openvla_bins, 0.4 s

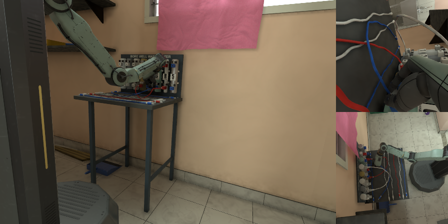R -120 -195 1383, 22 65 73, -91 -13 39, 0, tips 20 43 149, 22 67 151, 8 52 90, -13 49 79. Base. Camera 887, 5 -98 -20

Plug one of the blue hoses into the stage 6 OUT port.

130 127 132 128 128 128 1 130 150 119 132 105 117 128 127 125 128 128 125 128 128 128
